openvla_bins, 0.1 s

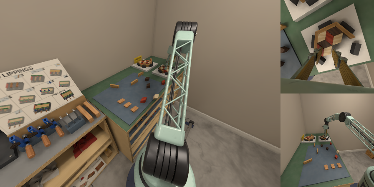R 340 -318 1154, -18 78 60, 91 -10 40, 47. Base. Head -52 41. Camera 601, 0 -75 -66

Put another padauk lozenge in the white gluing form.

126 126 121 127 130 129 69 128 128 128 128 128
